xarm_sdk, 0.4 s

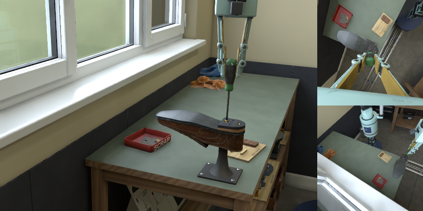R 630 595 1145, 0 1 -100, -100 -2 0, 31. Base. Camera 691 1876 1429, 12 -94 -31, -99 -13 2
arm.set_servo_cartesian([630.1, 595.3, 1145.3, -179.9, 0.8, -89.0])
arm.set_gripper_position(151)
base.move(0.0, 0.0, 0.0)

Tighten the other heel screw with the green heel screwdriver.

arm.set_servo_cartesian([631.9, 594.2, 1143.2, -179.8, 0.8, -126.7])
arm.set_gripper_position(1)
